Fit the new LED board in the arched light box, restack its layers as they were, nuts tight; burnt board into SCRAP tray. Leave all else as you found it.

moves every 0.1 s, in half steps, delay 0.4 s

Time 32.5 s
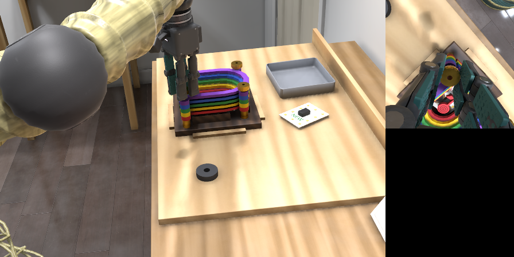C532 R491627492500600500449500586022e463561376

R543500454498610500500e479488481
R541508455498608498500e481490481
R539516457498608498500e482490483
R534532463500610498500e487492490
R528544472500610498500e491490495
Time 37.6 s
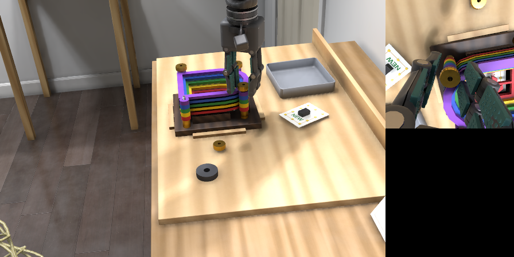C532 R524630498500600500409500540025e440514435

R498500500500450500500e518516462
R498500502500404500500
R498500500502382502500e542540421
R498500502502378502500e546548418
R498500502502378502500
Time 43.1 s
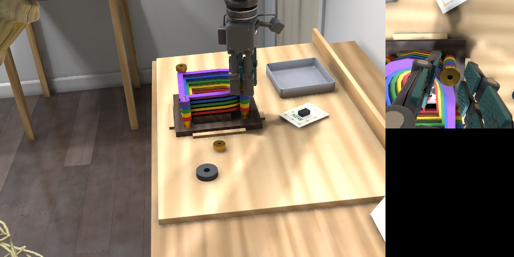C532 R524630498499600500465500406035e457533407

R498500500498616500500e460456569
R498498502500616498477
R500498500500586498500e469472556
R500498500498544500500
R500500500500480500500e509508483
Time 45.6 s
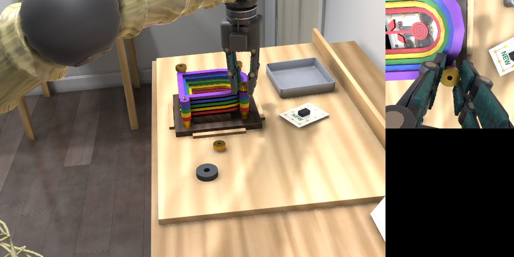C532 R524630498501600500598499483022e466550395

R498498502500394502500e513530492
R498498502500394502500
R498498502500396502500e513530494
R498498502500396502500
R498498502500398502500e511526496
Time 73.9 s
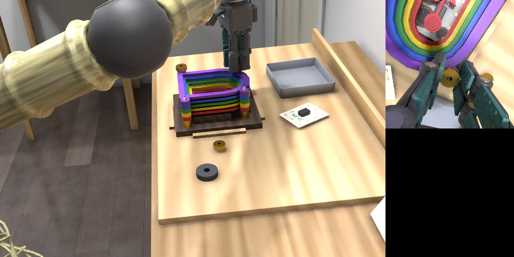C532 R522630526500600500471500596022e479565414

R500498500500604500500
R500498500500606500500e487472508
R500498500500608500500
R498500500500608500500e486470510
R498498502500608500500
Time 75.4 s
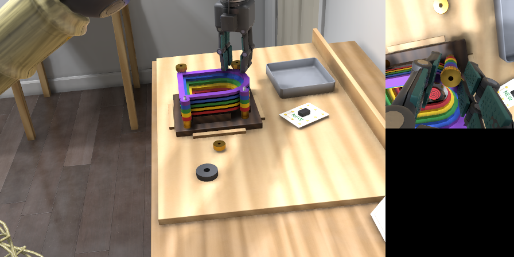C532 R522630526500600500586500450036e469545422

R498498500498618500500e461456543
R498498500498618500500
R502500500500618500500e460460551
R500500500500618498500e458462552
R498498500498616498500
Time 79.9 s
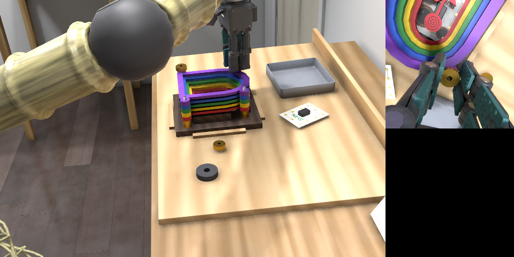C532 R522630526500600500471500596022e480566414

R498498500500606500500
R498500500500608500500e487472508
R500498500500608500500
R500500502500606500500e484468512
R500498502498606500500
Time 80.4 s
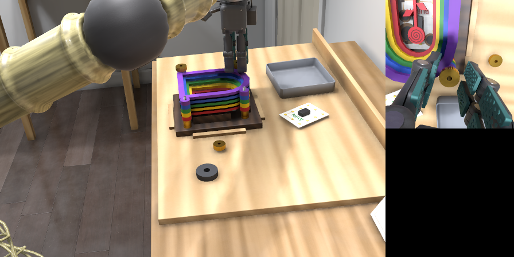C532 R522630526500600500527500596035e478562415

R498500500498608500500e482466513
R498498500500610498500
R500498500500610498500e478464515
R500498500500612500500
R500500502500612500500e476462525
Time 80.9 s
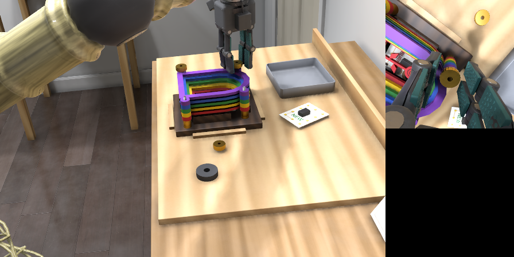C532 R522630526500600500595500530035e474553418

R498498502500612500500
R498498500500612500500e471458530
R500498500498614500500
R500500500498618500500e466458537
R498498502500618500500
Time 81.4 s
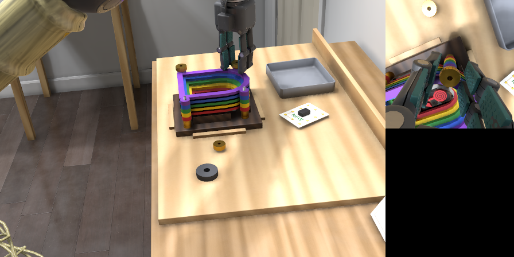C532 R522630526500600500574500433035e468543423

R498500500500618498500e461456545
R500500500498616498500
R500500502498618500500e457460556
R500498500500618500500
R500498498500618500500e455464560
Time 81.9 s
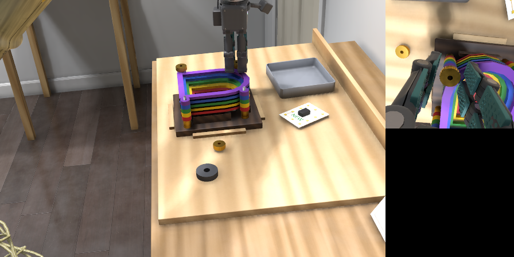C532 R522630526499600500476500403035e459531432

R498498500498618500500
R498500502498612498477e454474568
R500500502498578498500
R500498498500534500500
R500500498500468500500
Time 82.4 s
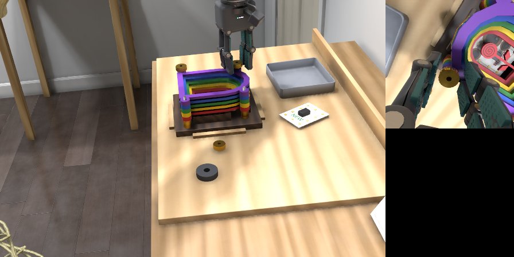C532 R522630526500600500403500477035e447521448

R500498498500410500500e539518443
R500498498502384502500
R500498500502378502500e551534427
R498498502500378502500e551540429
R498498502502380502500
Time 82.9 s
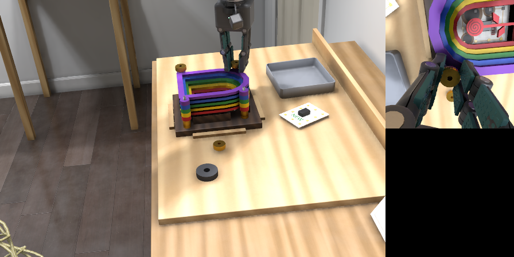C532 R522630526500600500403500523022e441517456

R498498500502380502500e547546440
R500498500502380502500
R500498500500382502500e544550450
R500498500500384502500
R500498500500386502500e536546463
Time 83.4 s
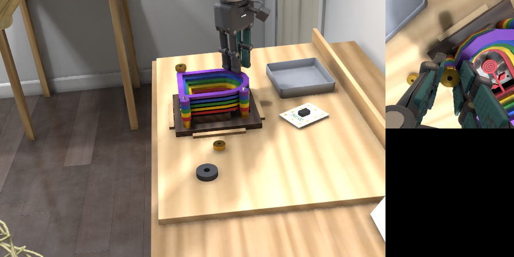C532 R522630526501600500435500424022e454526439

R498498502500386502500
R498498502500388502500e531546470
R498498502500388502500
R498498502500390502500e526542476
R498498502500390502500
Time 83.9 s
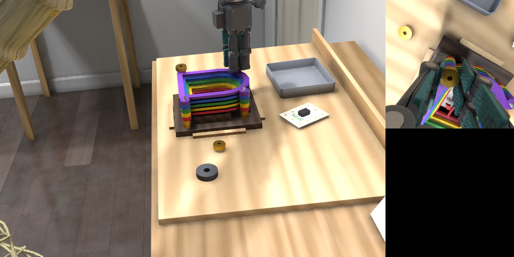C532 R522630526500600500538500407022e464538426

R500498500500392502500e523540481
R500498500500392502500
R500498500500390502500e520538485
R498498502500390502500
R498498502500392502500e518536488
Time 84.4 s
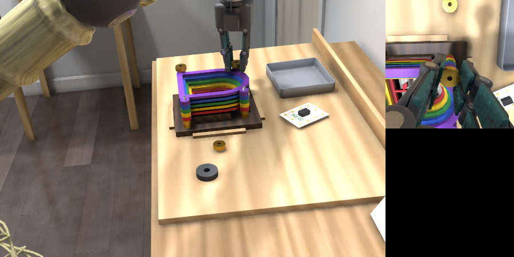C532 R522630526500600500599499486022e471549419

R498498502500394502500
R498498502500394502500e513532492
R498498500500394502500
R498498500500396502500e513530494
R498498500500412502500
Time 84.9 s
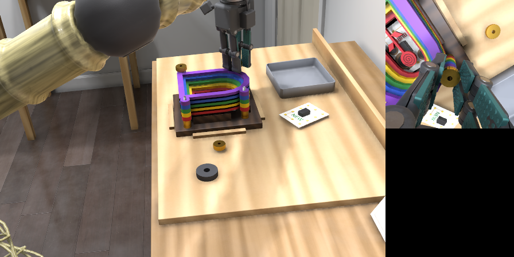C532 R522630526501600500565500576022e477559415

R500498500498452502500
hold
hold
R498498500500500500500
hold
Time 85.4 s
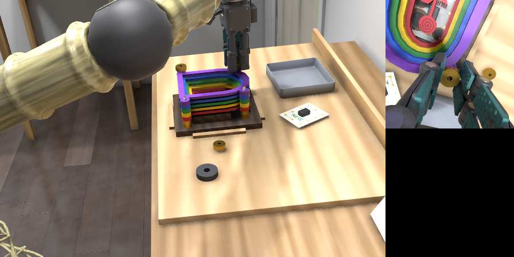C532 R522630526500600501477500597022e480566413

R498498500500502500514
R498498502500508500500
R498498502500526500500
R500500500500564500500e495488505
R500498500500594500500
R500498500500604500500e489474508
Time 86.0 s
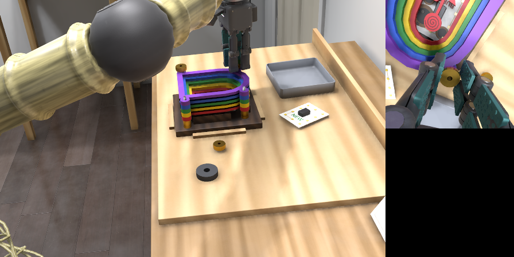C532 R522630526500600500472500596030e480567413

R498498502500606500500
R498500502500606500500e489472508
R500498500500608500500
R500500500500608500500e484468512
R498498500498606500500
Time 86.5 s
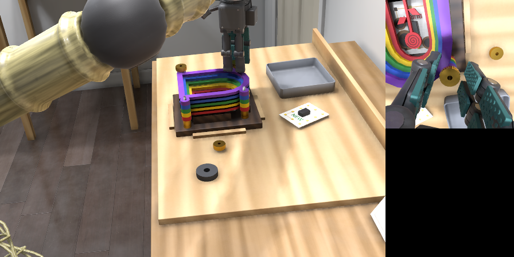C532 R522630526500600500542500591036e478562415

R498498500500606500500e484468516
R500498502500608500500
R500500500500608500500e479464517
R500500500498610500500e479464519
R498498502498612500500
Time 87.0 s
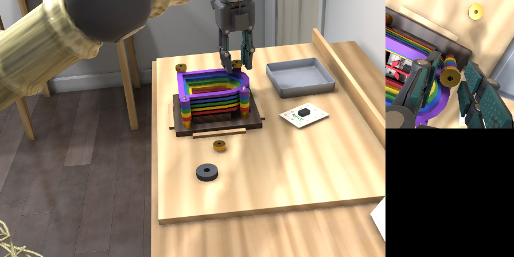C532 R522630526500600500599500514036e474553418

R498498500500612498500e472458526
R498498502500612498500
R500500500500614500500e469458532
R500498500500618500500
R500500500498618500500e464456541
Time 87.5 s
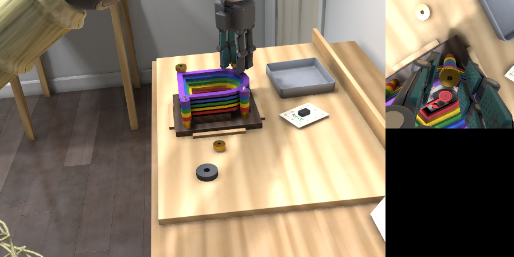C532 R522630526500600500564500423036e468543423

R498498500498618500500
R500500500500618500500e460458549
R500498502500616498500e458460550
R498500500498616498500
R498500500498618500500e452464564
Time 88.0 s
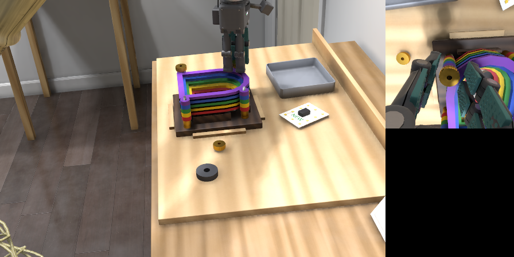C532 R522630526500600500462500408036e459531432

R500498502500618500500
R500498500500608500477e456476562
R500498500498570500500
R500500500498520498500
R500500500500454500500e519508468
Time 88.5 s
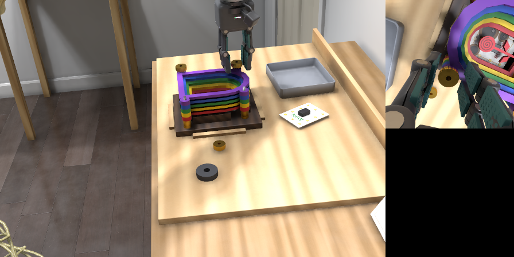C532 R522630526500600500400500492036e447521448

R500500500500404500500
R500500498502382500500e549530426
R500500500502378500500e554538425
R500500500502380502500
R500498500502380502500e550544437
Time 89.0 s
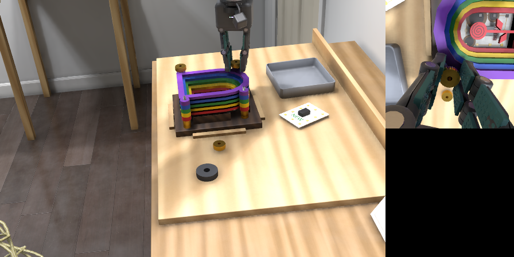C532 R522630526500600500400500510022e442518454

R498498502502378502500
R498498500500380502500e546550446
R498498500500382502500
R500498500500386502500e538548459
R500498500500386502500
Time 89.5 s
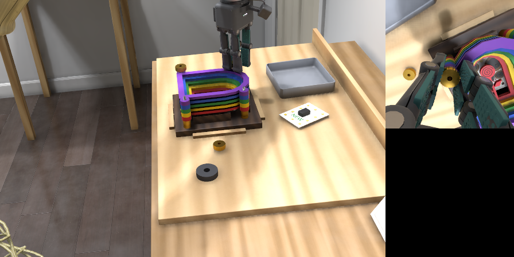C532 R522630526500600500448500415022e455527437

R500498500500386502500e533546468
R498498502500386502500
R498498502500390502500e526542476
R498498502500390500500
R498498500500390502500e523542479
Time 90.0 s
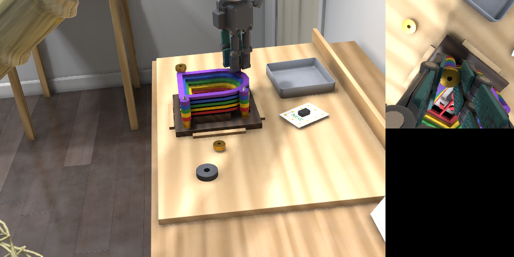C532 R522630526500600500551500414022e465539425

R498498500500390502500
R500498500500392502500e520538485
R500498500500392500500
R500498502500390500500e518536488
R500498502500390502500
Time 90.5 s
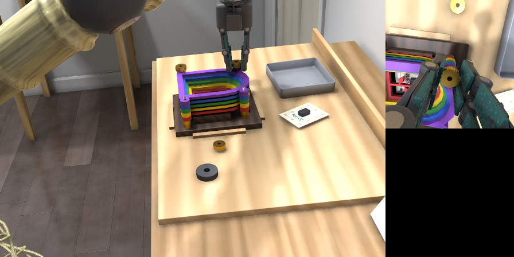C532 R522630526500600500600500500022e472550419

R500498502500392502500e516534490
R498498502500394500500
R498498502500396500500e513528494
R498498502500396502500
R498498502500418502500
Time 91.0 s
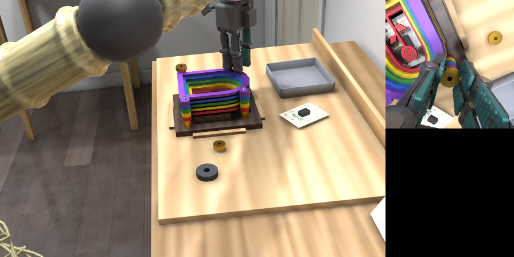C532 R522630526500600500553500585022e477560415

R498498502500460500500
R498498502500490500500
hold
hold
R498498502500506500513e502506500
